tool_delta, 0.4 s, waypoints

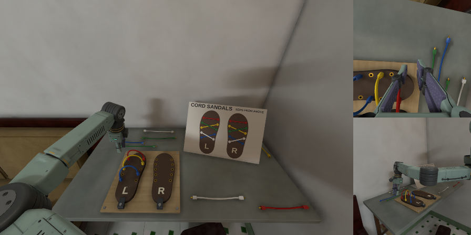R -301 513 502, -17 98 13, -7 -15 99, 23. Base. Camera 609, 0 54 84, 100 0 0

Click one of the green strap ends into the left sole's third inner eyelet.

R484565534477553500500 B500500500
